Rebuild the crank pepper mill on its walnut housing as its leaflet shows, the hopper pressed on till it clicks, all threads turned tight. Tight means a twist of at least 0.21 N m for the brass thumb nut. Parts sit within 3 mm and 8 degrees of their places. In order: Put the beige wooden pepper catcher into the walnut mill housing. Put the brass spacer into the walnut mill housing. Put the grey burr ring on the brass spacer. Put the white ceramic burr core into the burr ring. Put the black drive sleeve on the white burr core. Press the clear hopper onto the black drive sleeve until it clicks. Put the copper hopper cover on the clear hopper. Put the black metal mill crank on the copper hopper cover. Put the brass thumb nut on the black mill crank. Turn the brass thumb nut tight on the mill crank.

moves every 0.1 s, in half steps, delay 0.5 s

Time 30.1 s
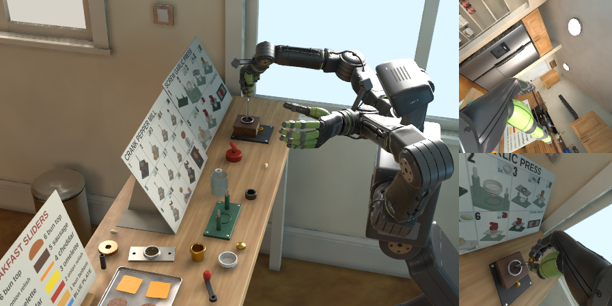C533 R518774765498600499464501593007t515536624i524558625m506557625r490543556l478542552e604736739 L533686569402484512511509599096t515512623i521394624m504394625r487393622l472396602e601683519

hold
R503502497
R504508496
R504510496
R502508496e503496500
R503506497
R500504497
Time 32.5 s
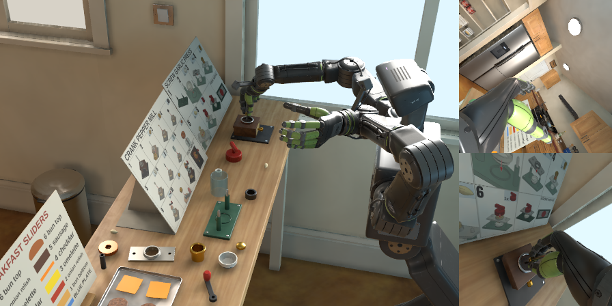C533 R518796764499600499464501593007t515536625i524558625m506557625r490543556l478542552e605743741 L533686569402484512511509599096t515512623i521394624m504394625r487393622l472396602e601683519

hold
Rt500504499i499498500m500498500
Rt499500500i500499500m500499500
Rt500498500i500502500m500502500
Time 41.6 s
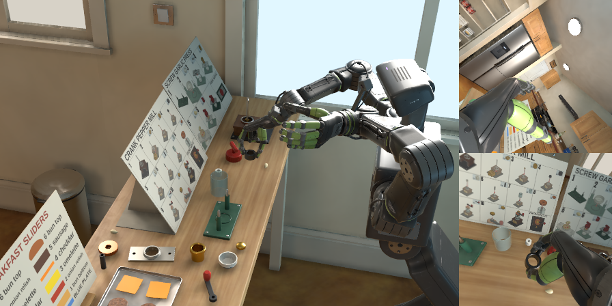C533 R518790699480592466414500550031t515523624i524569625m506570625r490542557l478541551e614746744 L533686569402484512511509599096t515512623i521394624m504394625r487393622l472396602e601682519

R501466599501530499500
R499468598500530500500
R499472598500530500500
R499474595501530501500
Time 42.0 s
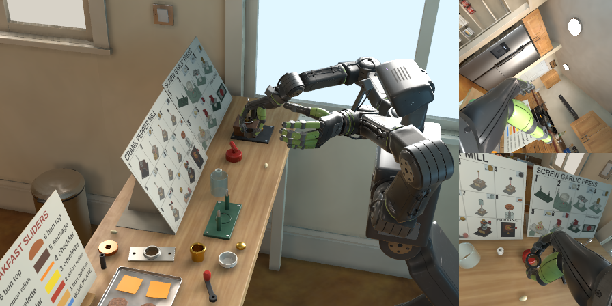C533 R518783718474592470425500566031t515523624i524569625m506570625r490543556l478542551e619744744 L533686569402484512511509599096t515512623i521394624m504394625r487393622l472396602e601683519

R499478586501526501500
R500484575501522499500
R500490561501518499500e490492498
R500494547501516501500e493490498
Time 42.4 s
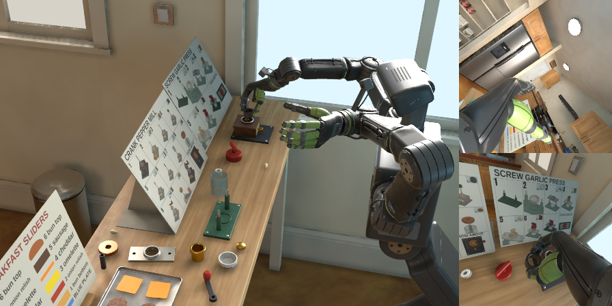C533 R518776740468592477442500581031t515523624i524569625m506570625r490543556l478542551e623744745 L533686569402484512511509599096t515512623i521394624m504394625r487393622l472396602e601683519

R499494528501510501500
R500496511
Rt503515497
hold
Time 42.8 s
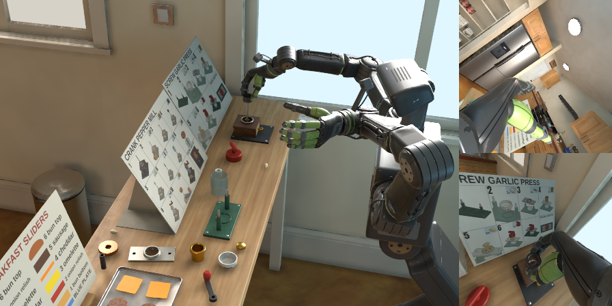C533 R518773760465592483459501591031t515523624i524569625m506570625r490543556l478542551e621743745 L533686569402484513511509599096t515512623i521394624m504394625r487393622l472396602e601683519

hold
hold
hold
R502496496
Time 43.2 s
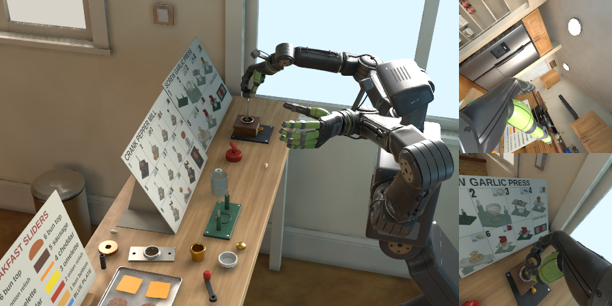C533 R518773764463592485463500593031t515523624i524569625m506570625r490543556l478542551e620742744 L533686569402484512511509599096t515512623i521394624m504394625r487393622l472396602e601683519

hold
hold
hold
R501514499t501514497
R501532499
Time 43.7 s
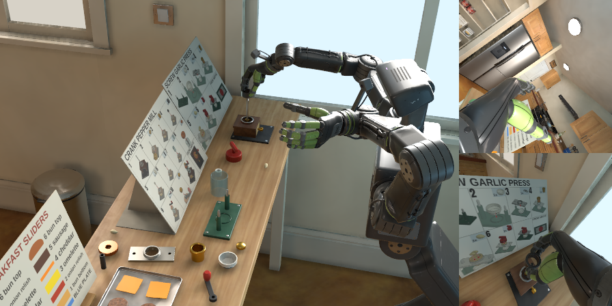C533 R518773764463592485463500593031t516523624i524569625m506570625r490543556l478542551e620742744 L533686569402484512511509599096t515512623i521394624m504394625r487393622l472396602e601683519

R501548499
R501554499
R501558499
R500556497
R500550497
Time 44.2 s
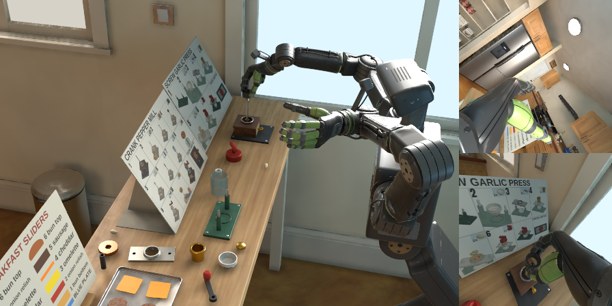C533 R518774764463592485463500593031t516523624i524569625m506570625r490543556l478542551e621743744 L533686569402484512511509599096t515512623i521394624m504394625r487393622l472396602e601683519

R503542497
R504530499
R501520499
R500514497
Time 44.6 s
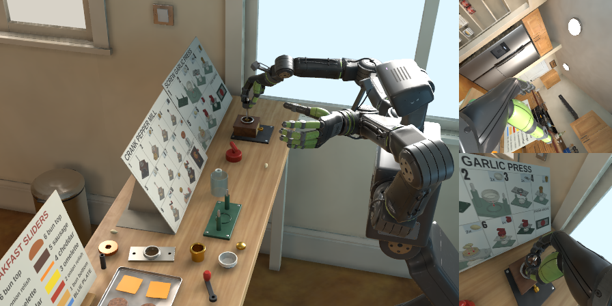C533 R518787765464592485463500593031t516523624i524569625m506570625r490543556l478542551e622747745 L533686569402484512511509599096t515512623i521394624m504394625r487393622l472396602e601683519

R500510497t500514497
R501504499
hold
hold
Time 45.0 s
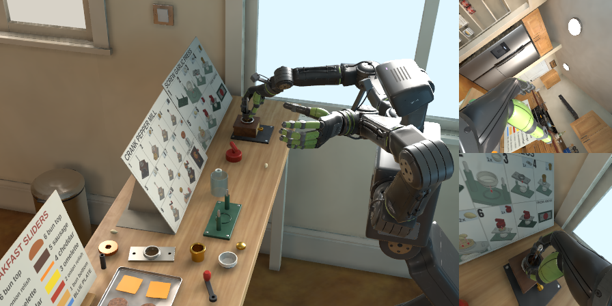C533 R518796765464592485463500593031t516523624i524569625m506570625r490543556l478542551e622749745 L533686569402484512511509599096t515512623i521394624m504394625r487393622l472396602e601683519

Rt500507498i500497499m500497499
Rt501500500i500500501m500499500
Rt500498500i500502500m500502500
Rt500496500i500504500m500504500
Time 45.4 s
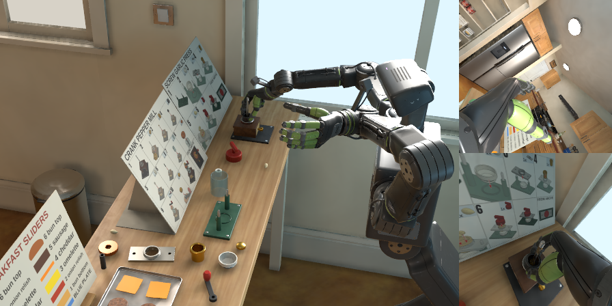C533 R518798765463592485463500593031t515523624i524569625m506570625r490543556l478542551e622749745 L533686569402484512511509599096t515512623i521394624m504394625r487393622l472396602e601683519

Ri500504499m500505500
hold
Ri500502500m500501500r500499502l500499501
Rr500498504l501498503
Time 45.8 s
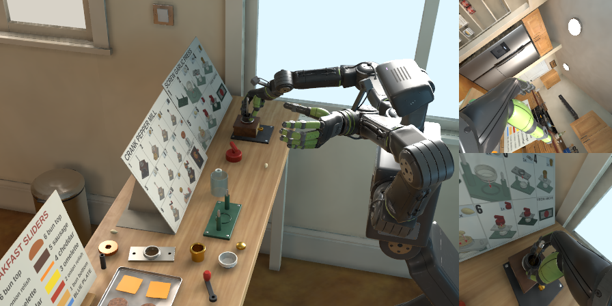C533 R518798765463592485463500593033t515522624i524570626m507570625r490543556l478542551e622749745 L533686569402484512511509599096t515512623i521394624m504394625r487393622l472396602e601683519

Rr500496505l501498506
Ri500501500m500501500r500498506l501498504
R500492497r500500504l500500502
R500480497r500501503l500500502
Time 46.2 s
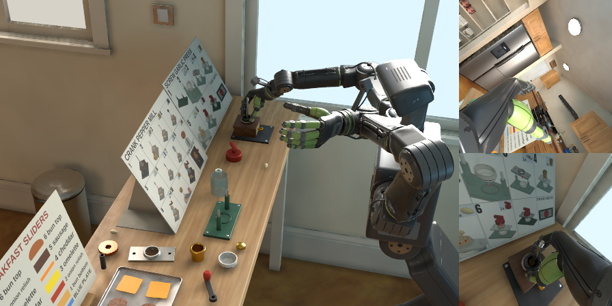C533 R519798765464592485463500593041t515518624i524574625m507575625r490543556l478542551e622749745 L533686569402484512511509599096t515512623i521394624m504394625r487393622l472396602e601683519

R500466497500498500500r500500502
R501454499r500500502l501499502
R501440499r500500502l500500502e504480499
R501426499
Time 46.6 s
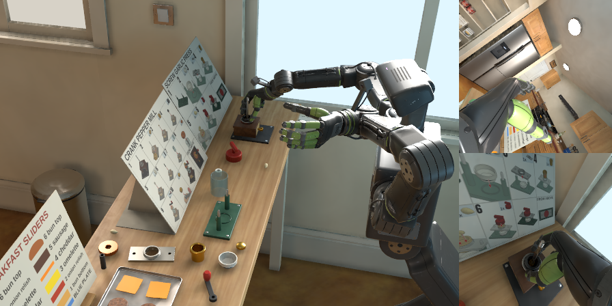C533 R518798765464592485463500593042t515518624i524575625m507575625r490540562l479539556e622749745 L533686569402484512511509599096t515512623i521394624m504394625r487393622l472396602e601683519

R497420491l500500501
R495420480
R485438456501498499500
R473470420502494496500
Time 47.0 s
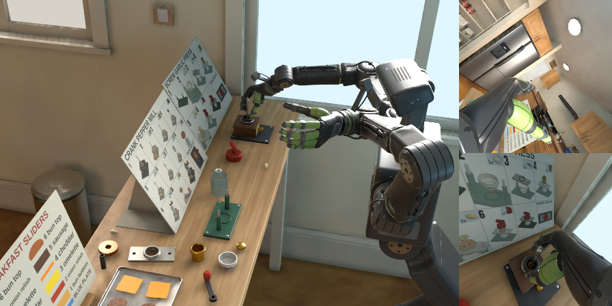C533 R519791765464592485462500593042t515518624i524575625m507576625r490540565l479539558e622747745 L533686569402484512511509599096t515512623i521394624m504394625r487393622l472396602e601683519

R464496396502492496500
R460512386503490494500e449486488
R459518385503492494500e442482483
R460524386503492494500
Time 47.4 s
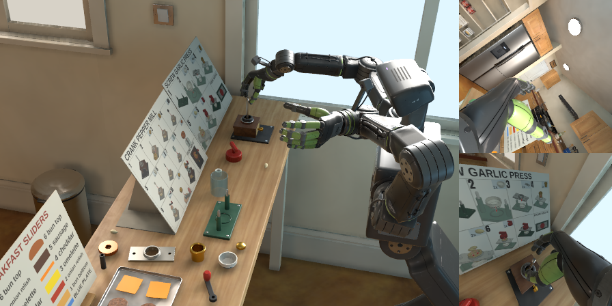C533 R518775762463592485462500593042t515518624i524575625m507576625r490541566l479539559e620743744 L533686569402484512511509599096t515512623i521394624m504394625r487393622l472396602e601683519

R461532387503492494500
R463538389502492496500
R466546395502490496500e429502466
R467556402502490496500e432506463
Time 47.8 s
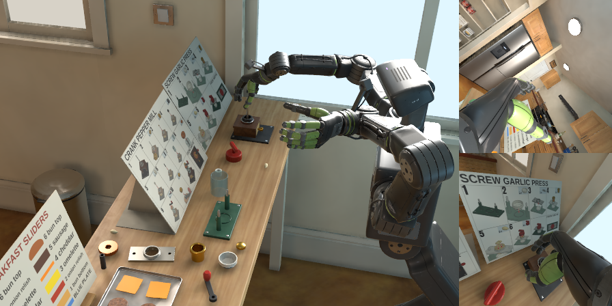C533 R510775740468593484456500590042t515518624i524575625m507576625r490541566l479539559e609740742 L533686569402484512511509599096t515512623i521394624m504394625r487393622l472396602e601683519

R472560416503492497500e439516465
R479562434503494497500e454520472
R487556454501494499500
R494548470500496497500
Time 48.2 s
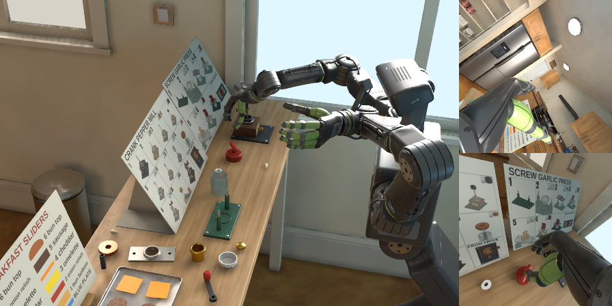C533 R501782716472595484451500587042t515518624i524575625m507576625r490541566l479539559e594740735 L533686569402484512511509599096t515512623i521394624m504394625r487393622l472396602e601682519

R498530483
R500512492500498500500
hold
hold
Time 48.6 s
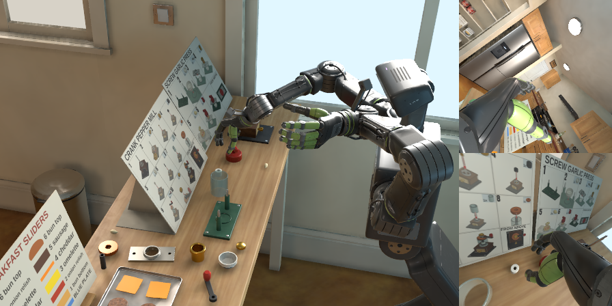C533 R495796700476596485446500584042t515518624i524575625m507576625r490541566l479539559e583744729 L533686569402484512511509599096t515512623i521394624m504394625r487393622l472396602e601683519

hold
hold
hold
R501498501
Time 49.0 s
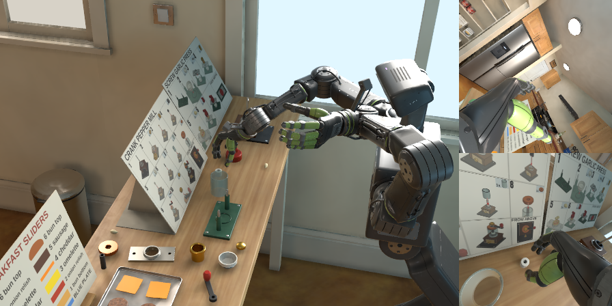C533 R495802697477596485445500583042t515518624i524575625m507576625r490541566l479539559e581746728 L533686569402484512511509599096t515512623i521394624m504394625r487393622l472396602e601683519

hold
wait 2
R499514499t500502500i500499500
R493532496t500507500i499497500m500497500r500500499l500500499
R490538496t500502500i500499500m500499500r499500500l501500500
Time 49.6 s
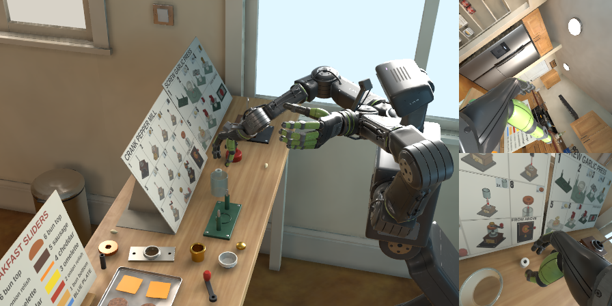C533 R495802697477596484445500583042t515518624i524575625m507576625r490541566l479539559e581746728 L533686569402484512511509599096t515512623i521394624m504394625r487393622l472396602e601683519

R492534494t500507499i499497500m500496500r500500499l500501499
R494528494t500501500i500499500m500499500r500500501l500500501
R497524494t500507499i500496500m500497500r500500499l500500499e492508494
R499512499t500497500i500499500m500499500r500500501l500500501e494500494
hold
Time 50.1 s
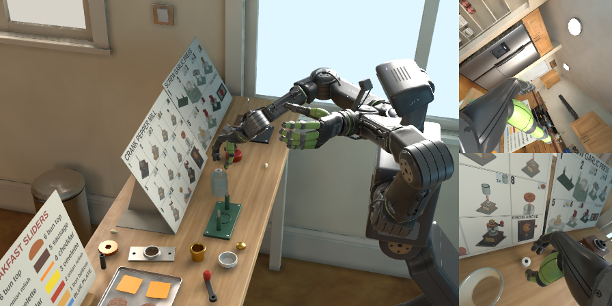C533 R493806697477596485445500583037t515522624i524574625m507574625r490541566l478539559e580749727 L533686569402484512511509599096t515512623i521394624m504394625r487393622l472396602e601683519

Rt500495501i500501500
hold
Rt500504500i500496500m500496500
Rt500505500
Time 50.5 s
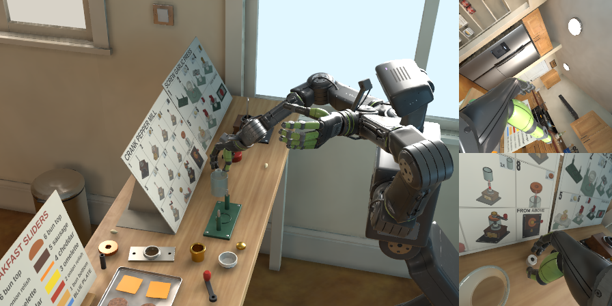C533 R492812696477596484445500583032t515525624i523572625m507572625r490540566l478539559e578751726 L533686569402484512511509599096t515512623i521394624m504394625r487393622l472396602e601683519

Rt500505500i500495500m500496500
Rt500504500i500495500m500496500
Rt500504500i500495500m500496500
Rt500504500i500495500m500496500
Rt500504500i500495500m500496500
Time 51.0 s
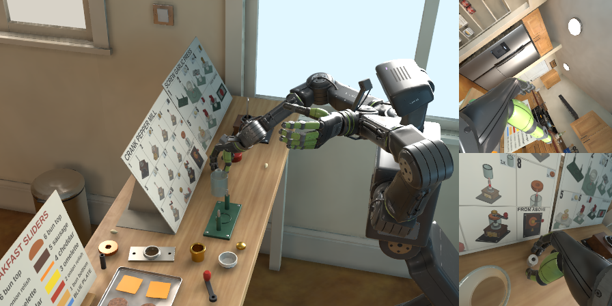C533 R492813696477596485445500583032t515523624i523570625m507570625r490541566l478539560e578750725 L533686569402484512511509599096t515512623i521394624m504394625r487393622l472396602e601682519

Rt500499500i501500500m500496500
Ri500501500m500496501
Rt500503499i500497499m499500500
Rt500509498i499495499m500499499r500500498l501500499
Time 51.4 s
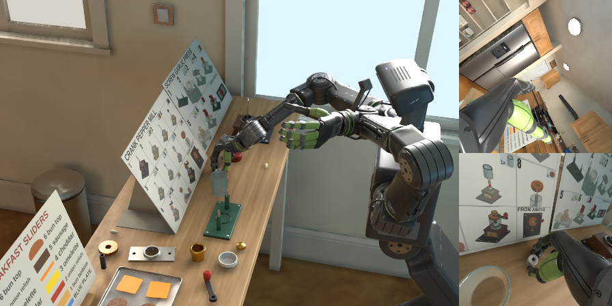C533 R492813696477596485445500583021t515528624i523564625m507565625r490541566l478539560e578750725 L533686569402484512511509599096t515512623i521394624m504394625r487393622l472396602e601682519

Rt500510498r500500497l501500497
R501496499t501507499
R501488499t501507499i499495499m500497499r500500497
R503476503t501508498r500500497l500500498
R507464513500502500500l501500498
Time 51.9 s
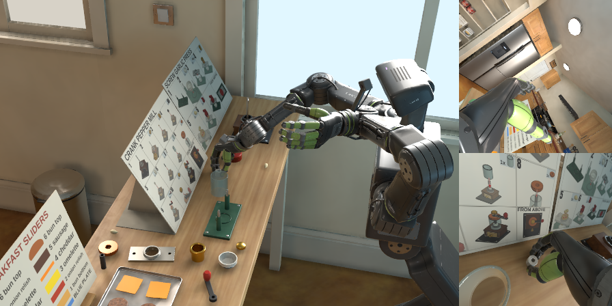C533 R492813696477596485445500583019t515528624i524562625m506562626r490541566l478539560e578750725 L533686569402484512511509599096t515512623i521394624m504394625r487393622l472396602e601682519

R512454524500504500500r500500497l501501498
R519448540500504500500t501509498i499494498m499496498r500500497l501501498
R523442556500506500500l500500498
R528440570500506500500r500501497l500500498e545472529
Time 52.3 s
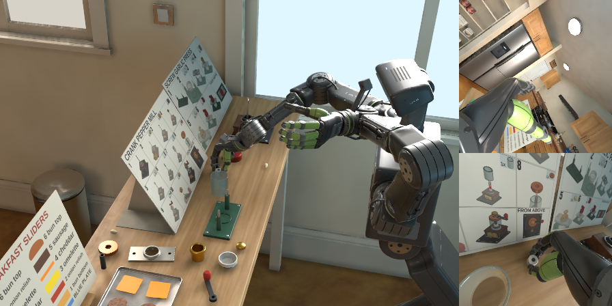C533 R492811696477596485445500583017t515530625i524562626m507562625r490540562l479539556e578750726 L533686569402484512511509599096t515512623i521394624m504394625r487393622l472396602e601682519

R531438578500506500500
R533442584500508500500l500501498
R535444586500508500500t501510497r499501499
R535448588500508500500r499501499
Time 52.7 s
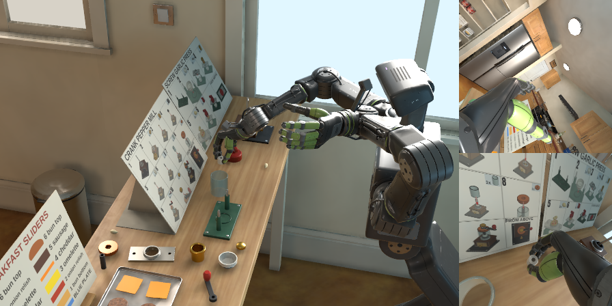C533 R495802703477596485447500585017t515530624i524562626m506562625r490540559l479540554e582747729 L533686569402484512511509599096t515512623i521394624m504394625r487393622l472396602e601682519

R535450588500508500500l500501499e553486521
R536454590500508500500
R535458591501506499500
R535462588501506499500
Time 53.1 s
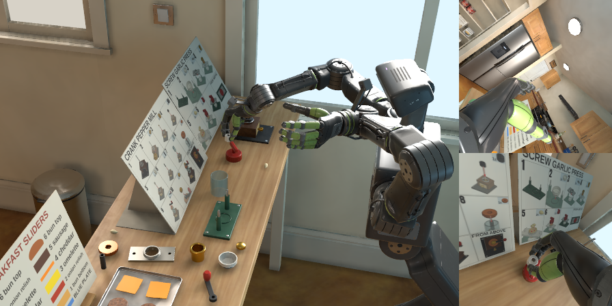C533 R502788722476596486452500588016t515530625i524562626m506561625r490541557l479541552e596741737 L533686569402484512511509599096t515512623i521394624m504394625r487393622l472396602e601683519

R533466584500508500500
R529474577501508501500
R524480566501506501500
R520486550
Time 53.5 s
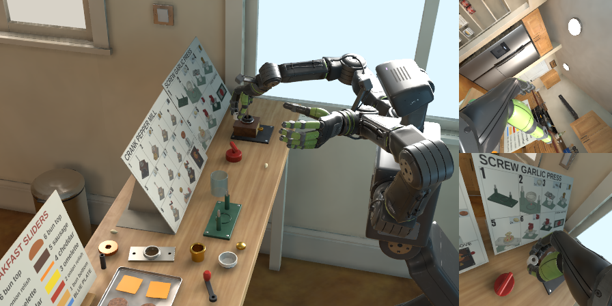C533 R510779742475596488457501590016t515530624i524562626m506562625r490542556l478542551e607740741 L533686569402484512511509599096t515512623i521394624m504394625r487393622l472396602e601683519

R516492537500502500500e514498503
R509496519e507496502
Re503498500
hold
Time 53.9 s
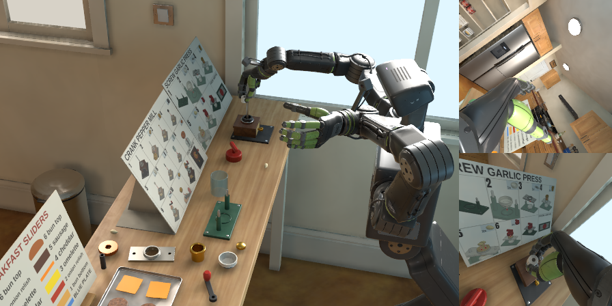C533 R516774758474596489461500592016t515530624i524562626m506562625r490542556l478542551e613740743 L533686569402484512511509599096t515512623i521394624m504394625r487393622l472396602e601683519

hold
hold
hold
hold
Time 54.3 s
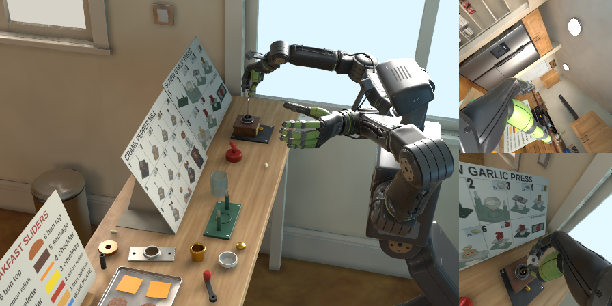C533 R519773765474596489462501593016t515530624i524562626m506562625r490542556l478542551e616740743 L533686569402484512511509599096t515512623i521394624m504394625r487393622l472396602e601682519

R499498496
hold
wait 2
R503504497
R503508497501500499500i499493498m501497499r500501499
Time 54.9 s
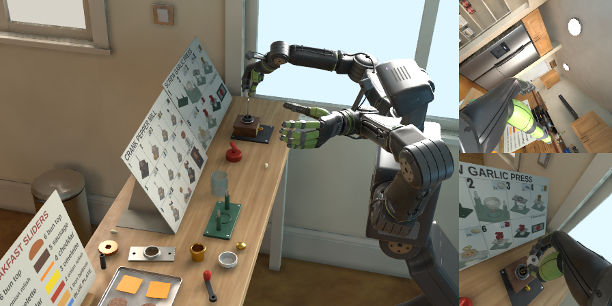C533 R518773765474596489462501593016t515530624i524562626m506562625r490542556l478542551e616740743 L533686569402484512511509599096t515512623i521394624m504394625r487393622l472396602e601683519

R501508499
R500508497
R500508497
R500506497
R501502499
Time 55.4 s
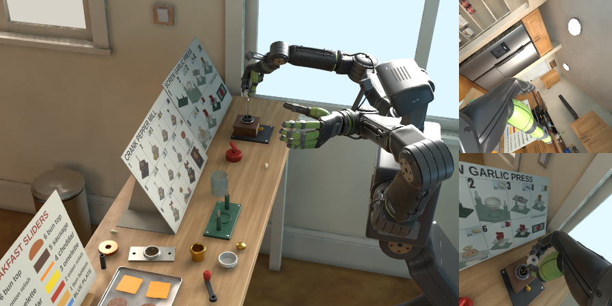C533 R518774764474596489462500593016t515530624i524562626m506562625r490542556l478542551e616741743 L533686569402484512511509599096t515512623i521394624m504394625r487393622l472396602e601683519

hold
Ri498493498
hold
R502500496t501511497m499496498
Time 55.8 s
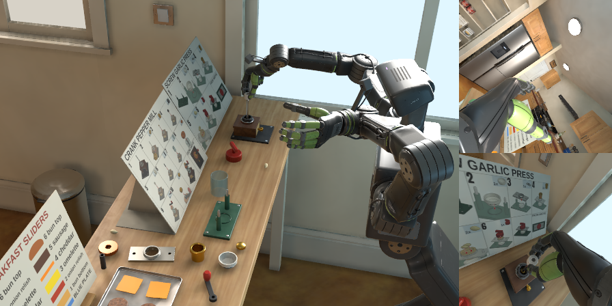C533 R518776765475596490462500593016t515530624i524561626m507562625r490543556l478542551e616741743 L533686569402484512511509599096t515512623i521394624m504394625r487393622l472396602e601683519

R502514496
R500530497
R500544497
R500552497
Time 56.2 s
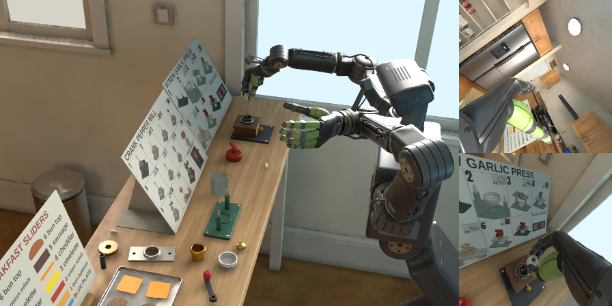C533 R518776765475596490462500593016t515530624i524562626m507562625r490543556l478542551e616741744 L533686569402484512511509599096t515512623i521394624m504394625r487393622l472396602e601683519

R500550497
R501544499
R501536499e503502500
R500526497
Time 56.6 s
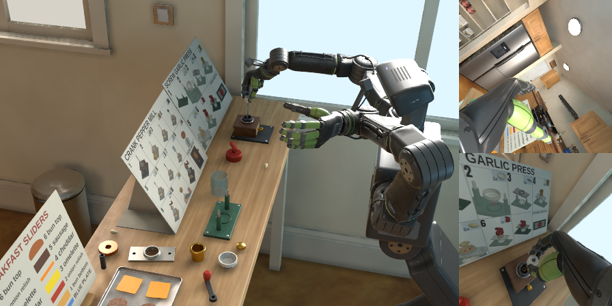C533 R518781765475596490463500593016t515530624i523562626m506562625r490543556l478542551e616743744 L533686569402484512511509599096t515512623i521394624m504394625r487393622l472396602e601683519

R500516497
R503512497
R501504499
hold
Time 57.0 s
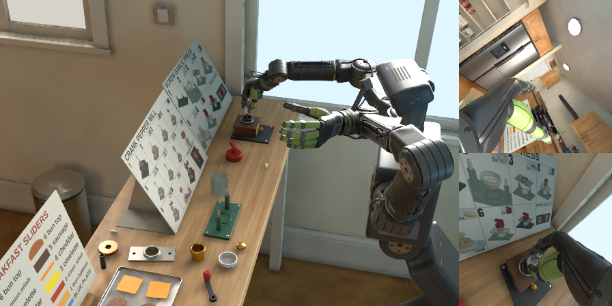C533 R518791765475596490463500593016t515530624i523562626m506562625r490543556l478542551e616746744 L533686569402484512511509599096t515512623i521394624m504394625r487393622l472396602e601683519

hold
Rt501506499i499496499m500498500
Rt500499500i500499500m500499500
Rt500498500i500502500m500502500
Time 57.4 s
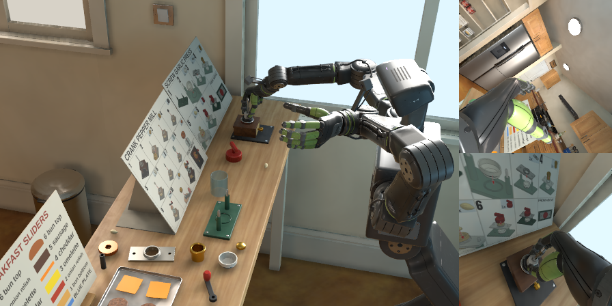C533 R518796765475596490463500593016t515530624i523562626m506562625r490543556l478542551e616746744 L533686569402484512511509599096t515512623i521394624m504394625r487393622l472396602e601683519

Rt500496500i500504500m500505500
Ri500504500
R500498497i500503500
Ri500503500r500499502l500499501
Rm500501501r500498506l500498505
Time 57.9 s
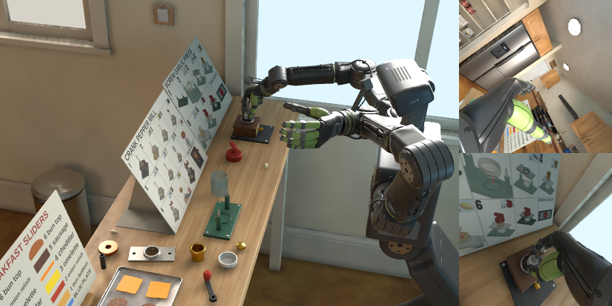C533 R518796765475596490463500593018t515529625i524562626m506561625r490543556l478542551e616746744 L533686569402484512511509599096t515512623i521394624m504394625r487393622l472396602e601683519

Rr500499504l500498504
Rr500498504l500500505
R500490497m500501500r500499505l501500504
R502480496l501499504
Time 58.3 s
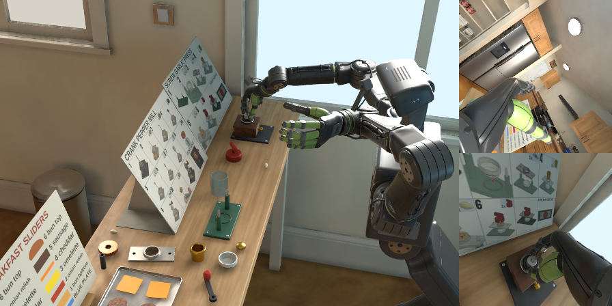C533 R518796765475596490463500593025t515526624i524566626m506566625r490543556l478542551e616746744 L533686569402484512511509599096t515512623i521394624m504394625r487393622l472396602e601683519

R503468497500498500500r500501503
R501456499r500500502
R501442499l500500501
R500428497r500500501
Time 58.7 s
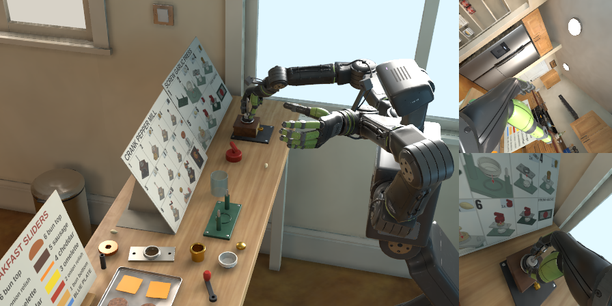C533 R518796765475596490463500593027t515525624i523568626m506567626r490541560l478540555e616746744 L533686569402484512511509599096t515512623i521394624m504394625r487393622l472396602e601683519

R504420493500500503500
R512420483498502504500
R528432465497504508500
R545450440495504513500
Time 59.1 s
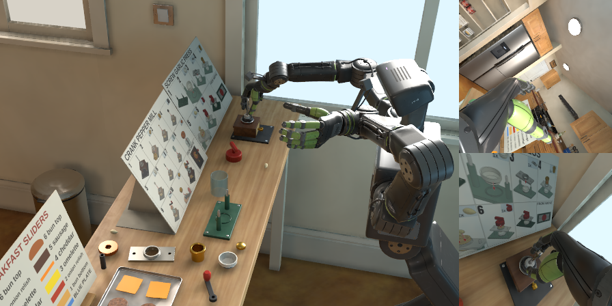C533 R519789765475596489462500592028t515525624i523568626m506568625r490540565l479539559e617744744 L533686569402484512511509599096t515512623i521394624m504394625r487393622l472396602e601683519

R555466428494504514500
R555478431494504514500
R547490439494504511500
R535500450494502508500
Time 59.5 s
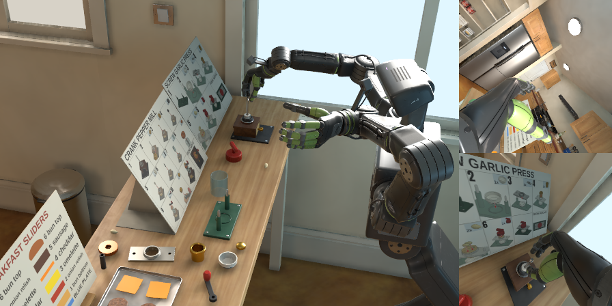C533 R520775763473596489462500593028t515525624i523568626m506568625r490540566l478539560e618742744 L533686569402484512511509599096t515512623i521394624m504394625r487393622l472396602e601683519

R522504468497502506500
R509502486
R500500494
hold
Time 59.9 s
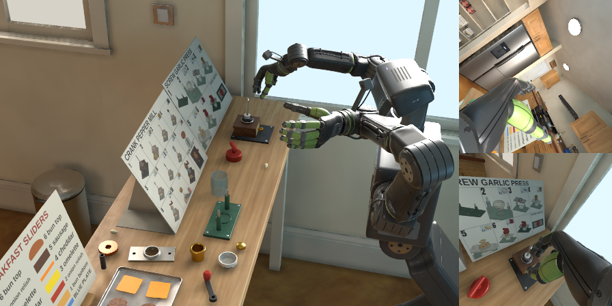C533 R530767750463592487465499594028t515525624i523568626m506568625r490540566l478539560e629743745 L534686569402484512511509599096t515512623i521394624m504394625r487393622l472396602e601683519

hold
hold
hold
B505504501
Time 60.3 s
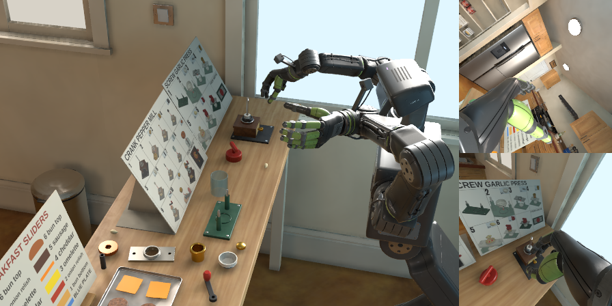C533 R535767743458590486467500594028t515525624i523568626m506568625r490540566l478539560e634745745 L534686569402484512511509599096t515512623i521394624m504394625r487393622l472396602e601683519

B515512504
B525520507
B534527509
B542533511
B547537512
